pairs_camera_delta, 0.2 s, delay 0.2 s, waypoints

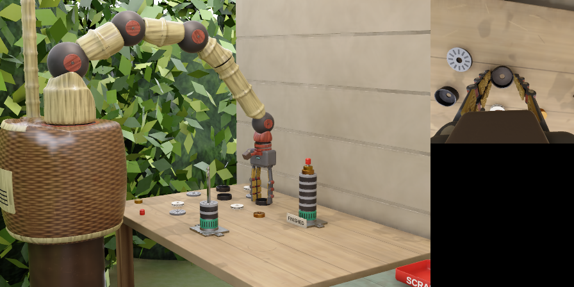R 177 198 2337, 1 99 15, 66 10 -75, 57. Base. Camera 581, -1 -99 -15

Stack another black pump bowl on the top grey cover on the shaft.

position x=+0 y=-9 z=-6 rotation rx=+0.0 ry=+0.0 rz=+0.5 grip=-3 | base forward=+0 left=+0 turn_left=+0.0
